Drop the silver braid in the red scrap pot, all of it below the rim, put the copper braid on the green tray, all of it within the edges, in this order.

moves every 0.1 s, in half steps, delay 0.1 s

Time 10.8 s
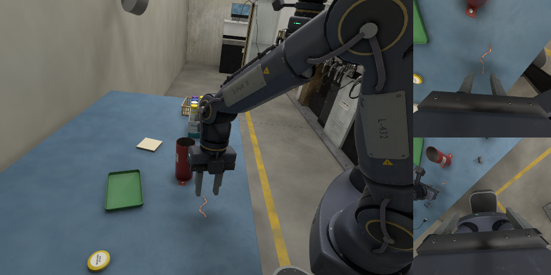C530 R563534411500600500563500578110e640489415 L510609361498600491597504526037e549498323

L510526485513490499500
L507526490506496500503
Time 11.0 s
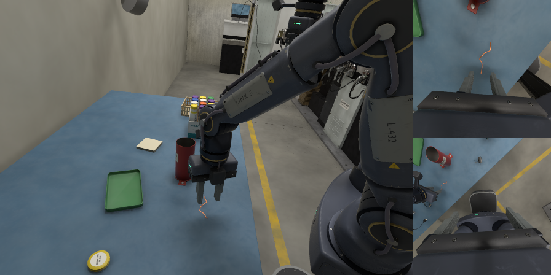C530 R563534411500600500563500578110e640489415 L511612359500600498595501531040e549498320

L506516494503498500500
L503504497
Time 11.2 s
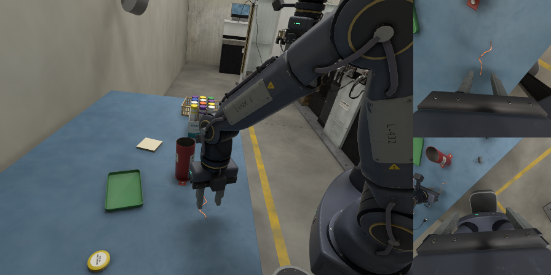C530 R563534411500600500563500578110e640489415 L512615358500600500595500532040e548498319

hold
hold
